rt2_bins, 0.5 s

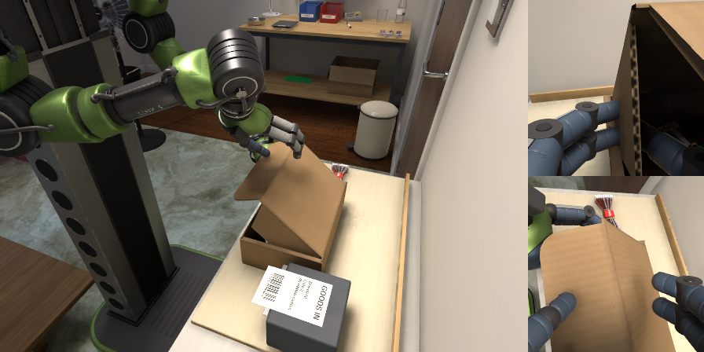R 406 23 984, 42 48 -77, 91 -15 39, 63, tips 0 -42 146, 12 38 147, -12 38 146. L 452 114 886, 98 -12 -16, -14 -98 -14, 0, tips 0 12 144, 12 -4 144, -12 -3 143. Base. Camera 584 -501 1333, -30 74 -60, 93 37 -2

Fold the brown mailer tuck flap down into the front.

0 127 128 132 127 126 128 133 128 128 128 128 128 128 128 128 128 128 128 128 128 128 128 255 128 144 136 128 104 143 128 126 129 128 128 128
